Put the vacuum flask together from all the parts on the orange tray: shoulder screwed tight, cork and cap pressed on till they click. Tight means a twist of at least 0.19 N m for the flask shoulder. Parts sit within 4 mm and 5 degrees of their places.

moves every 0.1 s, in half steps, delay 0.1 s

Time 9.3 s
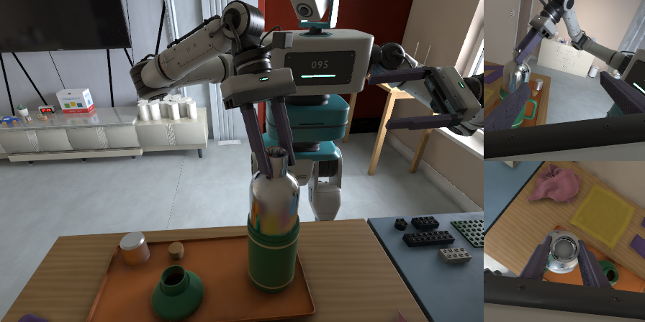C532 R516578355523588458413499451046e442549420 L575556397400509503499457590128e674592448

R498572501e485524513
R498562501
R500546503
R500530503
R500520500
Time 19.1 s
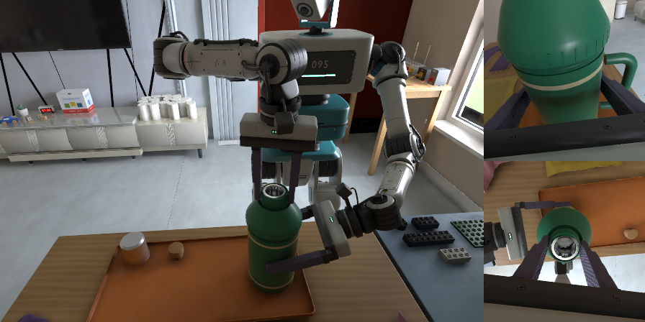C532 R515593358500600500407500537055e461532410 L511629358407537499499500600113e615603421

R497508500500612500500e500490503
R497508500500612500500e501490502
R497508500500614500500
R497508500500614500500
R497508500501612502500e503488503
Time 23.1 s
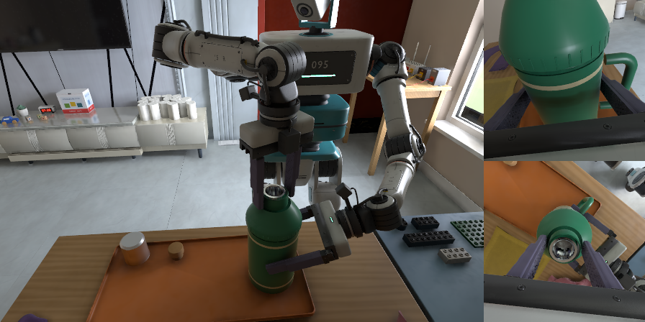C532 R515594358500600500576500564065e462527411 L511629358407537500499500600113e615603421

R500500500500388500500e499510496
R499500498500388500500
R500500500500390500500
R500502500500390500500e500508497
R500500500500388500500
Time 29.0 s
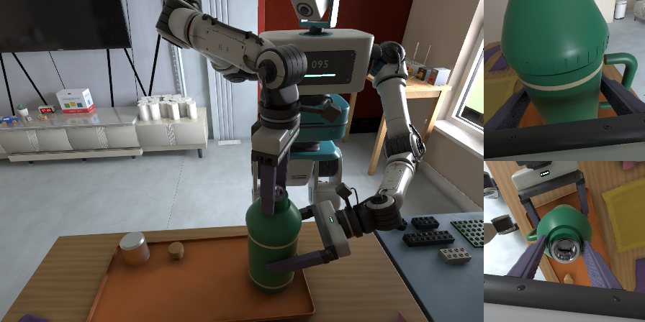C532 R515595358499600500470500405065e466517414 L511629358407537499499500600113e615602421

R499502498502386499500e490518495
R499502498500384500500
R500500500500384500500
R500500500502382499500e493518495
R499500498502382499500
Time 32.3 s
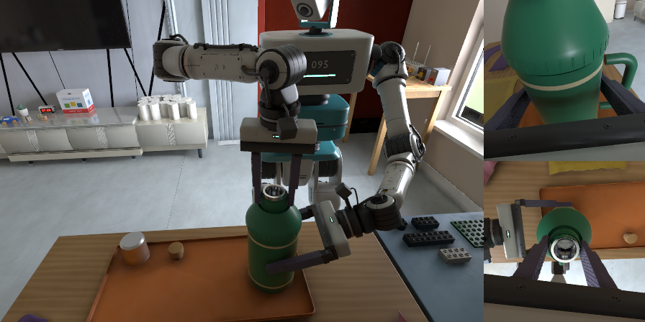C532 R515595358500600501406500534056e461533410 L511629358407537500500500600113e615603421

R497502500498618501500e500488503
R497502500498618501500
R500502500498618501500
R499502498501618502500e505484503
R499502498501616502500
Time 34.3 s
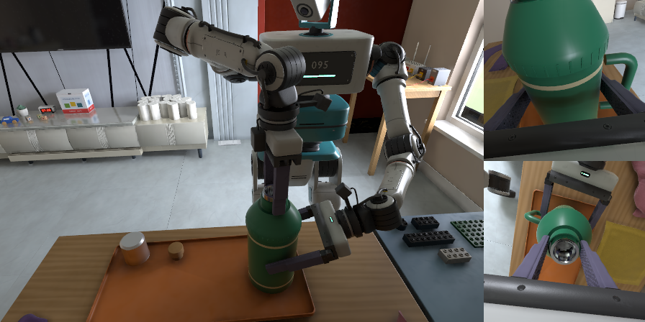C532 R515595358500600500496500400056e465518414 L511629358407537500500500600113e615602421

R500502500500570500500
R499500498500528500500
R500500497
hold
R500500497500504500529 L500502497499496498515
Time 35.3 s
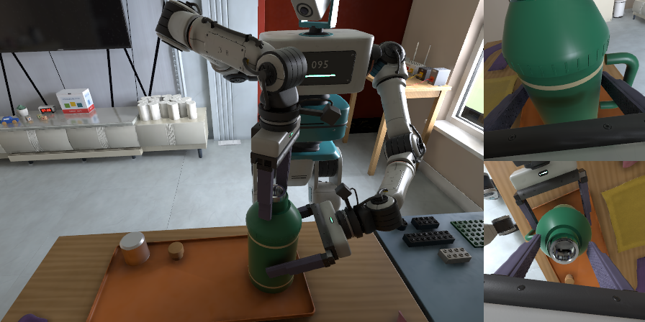C532 R515595358499600501455500410085e466517414 L511629358407537500500500600128e615602421

R501498502499496498500
R500484500498478501500
R497468500497458503500e501486507 L503498500
R493452501495438504500e495482512 L521496500
R483446505497424505483e486486515 L540492500
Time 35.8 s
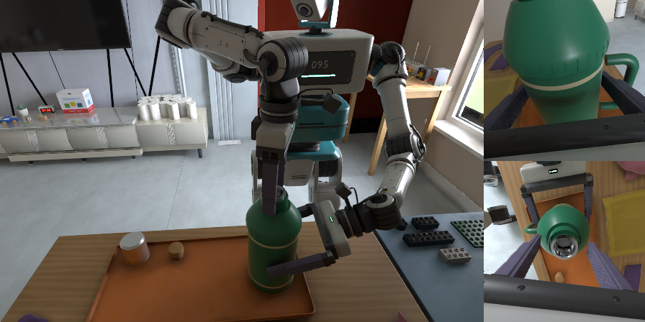C532 R514589358498600498483498401085e465515415 L513629358407537499499500600128e617603421

R471456507498424507500e476492518 L554488501
R462470512498428507500e467496521 L559488501
R451488517498424510500e456506523 L564490500
R441502517498418510500e449512526 L564488500
R439514519499414511500e447516528 L565490501
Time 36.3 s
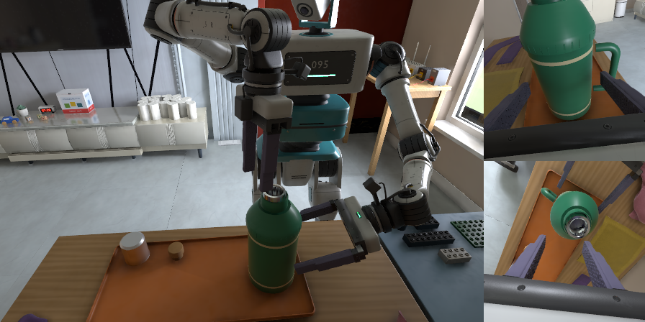C532 R502583361494600492554497416068e455515421 L529626358407537499499500600128e629604424

R441522517501412513500e447522528 L568492502
R444528518502412514500e452524527 L572494500
R444532518503414516500e454526527 L572498500
R445534516502414517500e457528527 L559500501
R448538516503412519500e458530528 L541500501
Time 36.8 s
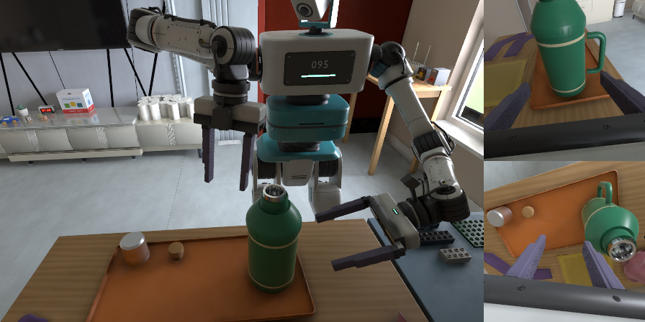C532 R487590366490598486598508482068e441522429 L547625358407537499499500600128e641604427

R451544517506412519500e464528526 L518498500
R454546514507414520500e467526526 L506500500
R457548511506414522500e470526526 L500502500
R460550512506414522500e471526528
R461552513507414523500
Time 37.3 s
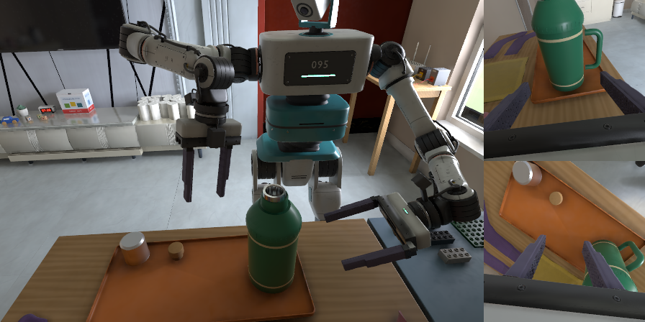C532 R474603370485597480577524559068e432529437 L550625358407537499499500600128e642603428

R460552512508414525500
R461554510508414525500
R462552512510414526500
R461552513511416528500
R461552510511416528500e480542526
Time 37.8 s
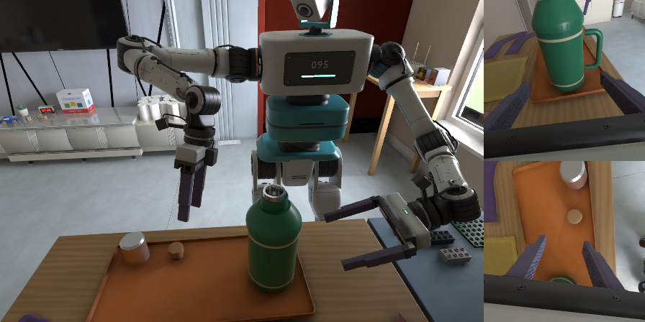C532 R464617373480595474504527596068e426538444 L550625358407537499499500600128e642603428

R462554512512416529500e480542528
R464554510511418530500e484534527
R474554507511422530500e490528516
R483552505512428529500e494522508
R490542501511444522500e499518498
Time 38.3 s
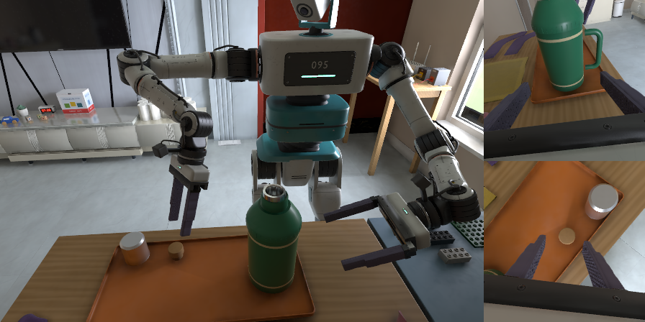C532 R456632375476592468432507573068e423547449 L550625358407537499499500600128e642604428

R496528501508462515500e500516497
R498514501502482509500 Le494502500
R500506500500494503500
hold
hold
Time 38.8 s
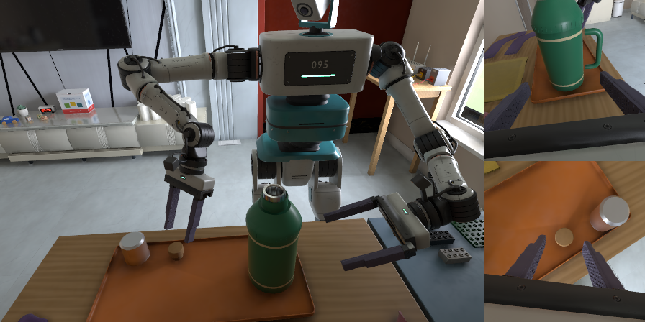C532 R455636375475591467420499560068e423549449 L550625358407537499499500600128e641604428

R496512495
R492528488
R490538485
R490540485
R489534488
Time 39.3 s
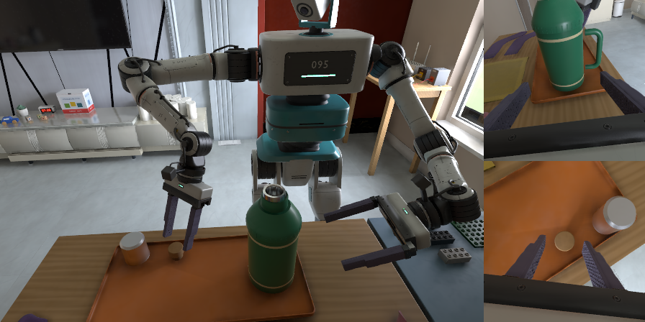C532 R453643372475591467420500560068e424551446 L550625358407537499499500600128e641604428

R492528491500500500460
R498516494500500500460
R497506497500500500460
hold
R500500500499500498473
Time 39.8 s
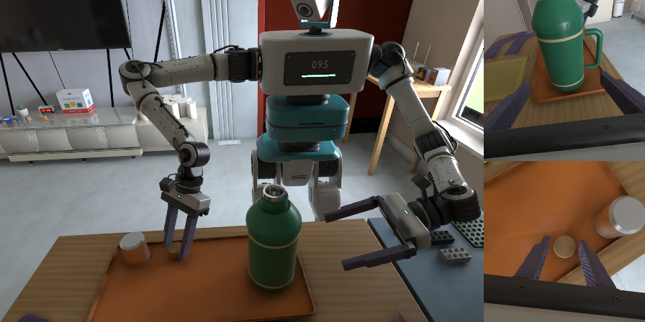C532 R452647371475591467420499560038e425552444 L550625358407537499499500600128e641604428

hold
R500500500500500500500
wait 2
R500474500
R503444500e496480514
R510424499500496500500
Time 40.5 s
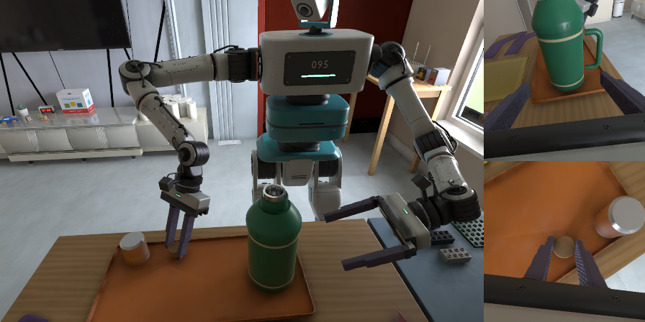C532 R452643371475591467420500560038e424550446 L550625358407537499499500600128e641604428

R517416498503490500500
R529412496504482499500
R540412494504474499500
R552412492503468500500
R563414490502464499500
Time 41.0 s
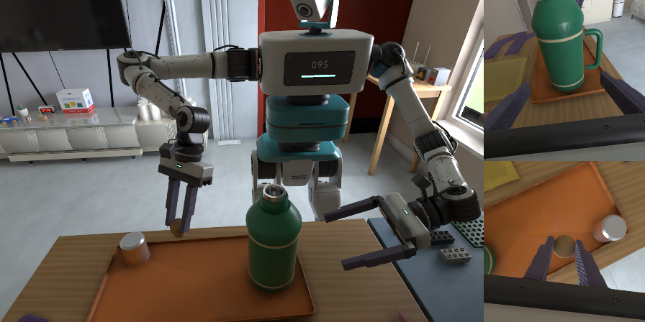C532 R459620370481592465411499546038e423545449 L550625358407537499499500600128e641604428

R573420489502462499500e511466482
R579422490502462499500
R579422490502464499500
R577424488499464498500
R577424488497464500500
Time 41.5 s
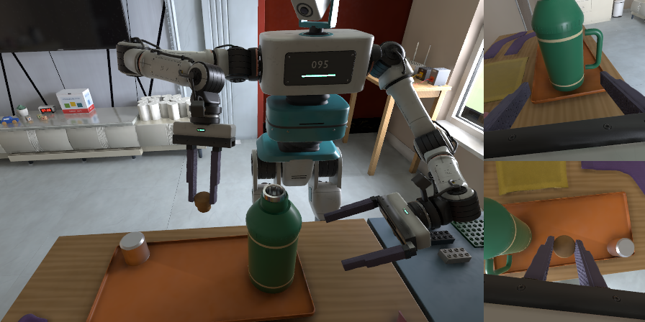C532 R480598367495592462401500513038e427536442 L550625358407537499499500600128e641604428

R579422490497464500500
R577424488496470498500
R570430489497476500500e533460471
R554444492499486498500e531460478
R536462495499494498500e524472485
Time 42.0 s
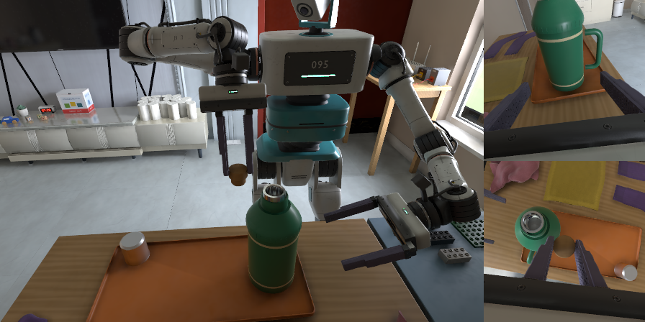C532 R500578364506591459401499485038e436526434 L550625358407537499499500600128e641604428

R516482497e511492491
hold
hold
R500500500
R504500499
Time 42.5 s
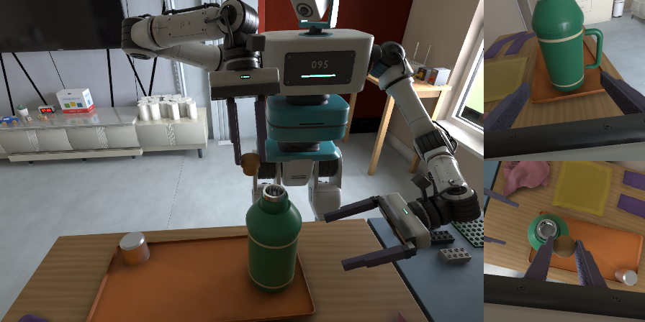C532 R503575364507591459401500484038e437525433 L550625358407537499499500600128e641604428

R521502487
R537502475
R549506468
R547514469
R533524479
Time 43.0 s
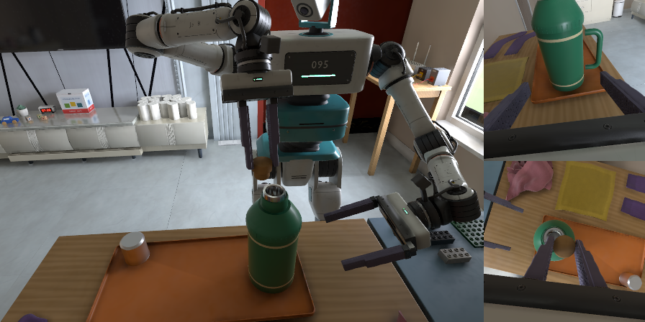C532 R512576359507591460401500484038e445523425 L550625358407537499499500600128e641604428

R515530490
R503530497e500504497
R500528500
R500524500
R500524500
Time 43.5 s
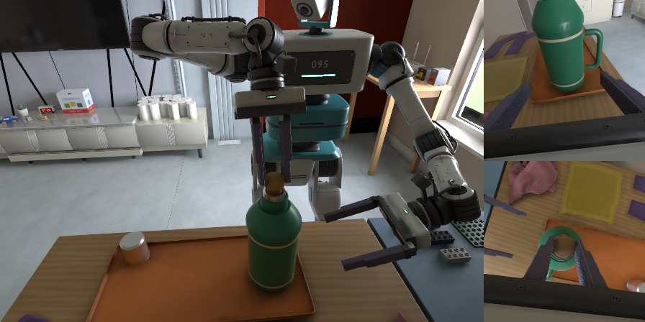C532 R515583357507591459401500484038e446525423 L550625358407537499499500600128e641604428

R500520500
R500520500503500500500
R498526501
R498532501507500502500
R498538501
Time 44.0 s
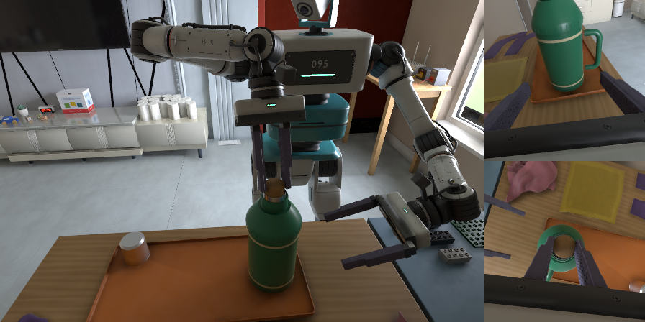C532 R515586356507591459401500484038e446526423 L550624359407537499499500600128e641604428

R498544501508500501500
hold
hold
R497530503507500502500
R497518503504500502500
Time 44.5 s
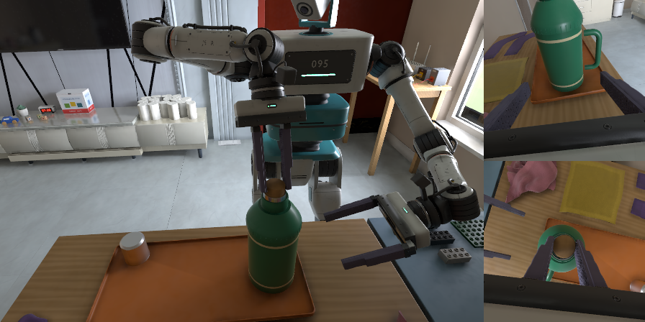C532 R515586356507591459401500484038e446526422 L550624359407537499499500600128e641604428

R497506500503500500500
R497498500500500500500
R498496501
hold
R500496500
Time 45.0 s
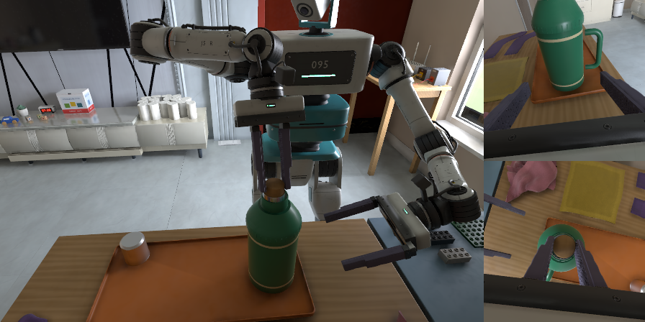C532 R515586357507591459401500484038e445526423 L550625358407537499499500600128e641604428

hold
hold
R500498500
R500502500500500500530
hold
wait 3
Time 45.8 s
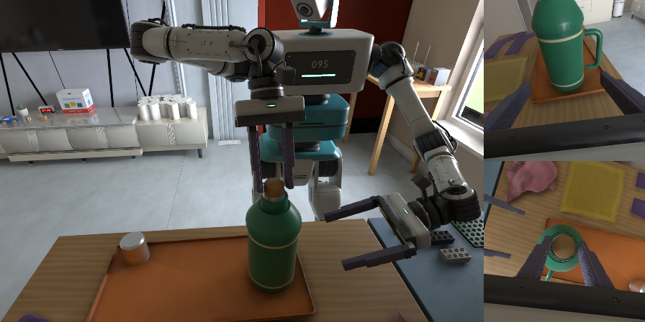C532 R515586356507591459401500484068e446526423 L550625358407537499499500600128e641604428

hold
R500498503
R496478511
R492456521500500500524e492480518
R477452531500502500500e481480530
R458462534500504500500
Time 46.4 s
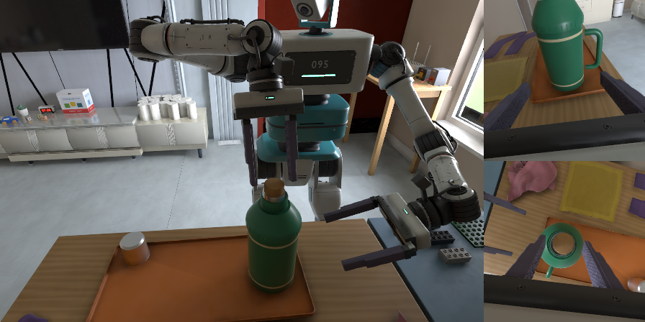C532 R513580360507591459401500484068e443523427 L550625358407537499499500600128e641604428

R431492531501510502500
R413526526503516500500
R407550521503522500500
R405558517503526500500
R404560515501528502500e461536550
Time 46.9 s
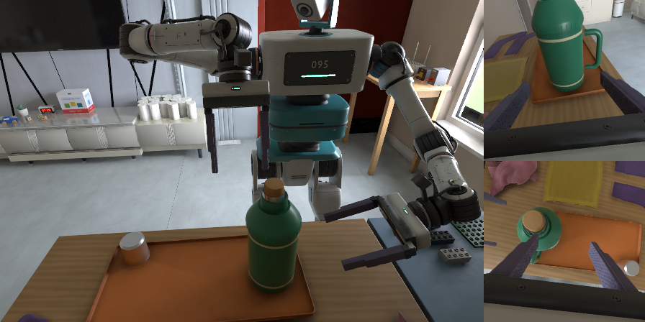C532 R493584367501591460400500498092e430532439 L550625358407537499499500600128e641604428

R404562515501528502500e464534553
R405560517501528502500
R405562517500528503500
R404562515498528501500
R404560515498528501500
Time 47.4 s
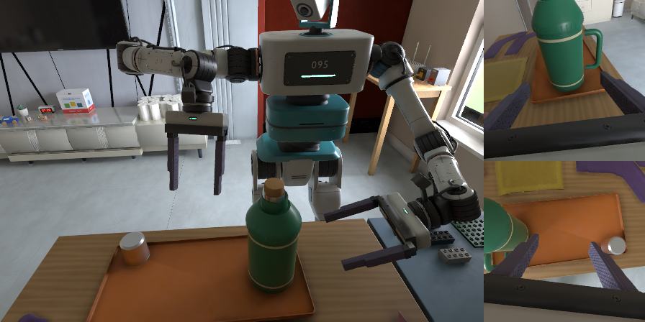C532 R467600371490592461403500524092e421543454 L550625358407537499499500600128e641604428

R404560515498528501500
R407560515498526501500
R405560517497526503500
R407560515497526503500
R417564514497520503500
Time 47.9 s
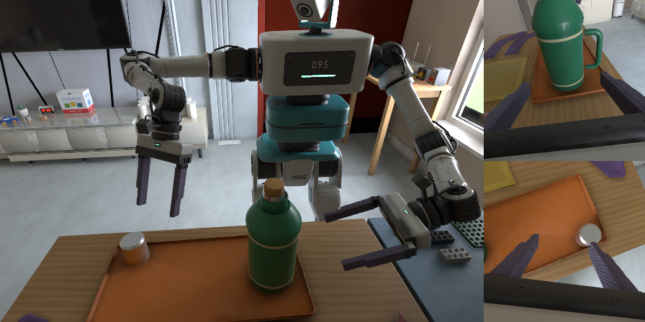C532 R441617376480591463412500548092e418551467 L550625358407537499499500600128e641604428

R430566511497514503500
R458560507498508501500
R483546502
R497524500
R500506500
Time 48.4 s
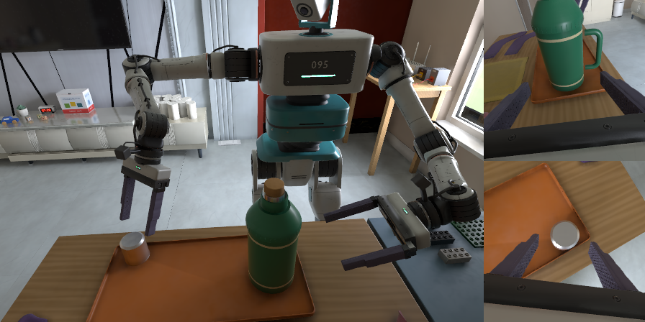C532 R428632378475590464417499556092e418553470 L550625358407537499499500600128e641604428

hold
hold
R495520491
R488542484
R484554479
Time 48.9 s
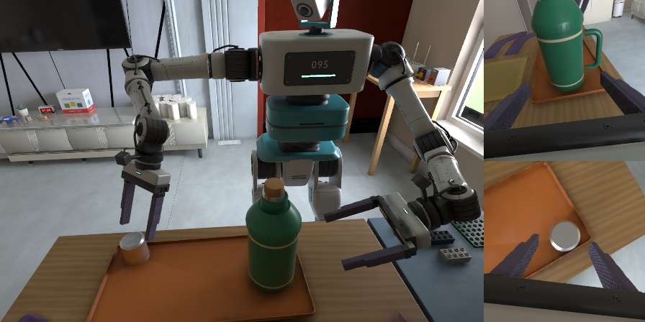C532 R427637376475590464417499556092e418553467 L550625358407537499499500600128e641604428

R486552478
R488546481
R490538485499500498460
R493522492499500498460
R497508497500500500460
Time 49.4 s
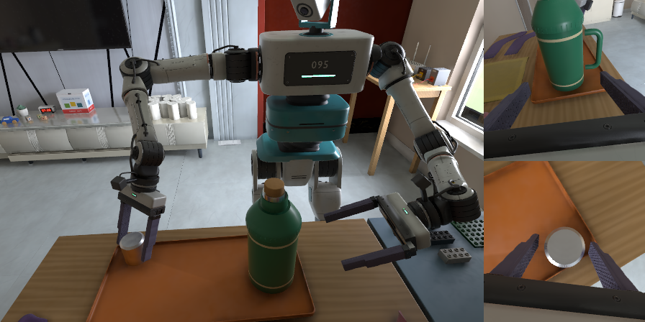C532 R424648371476590464417500556092e419553460 L550625358407537499499500600128e641604428

hold
hold
R502500499500500500475
hold
R500500500
